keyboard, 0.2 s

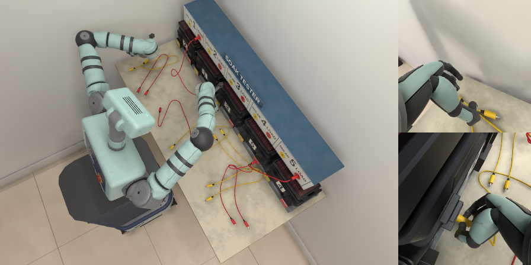R 108 1214 662, 8 78 62, 32 57 -76, 1, tips 14 29 89, 15 48 91, 5 38 53. L -310 1169 941, 1 90 44, 100 0 -1, 34, tips 13 -8 92, 13 -71 93, 6 -37 62. Base. Camera 1265, 2 93 38, 100 -2 0

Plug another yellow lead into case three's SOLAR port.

R> d1 r1 x1
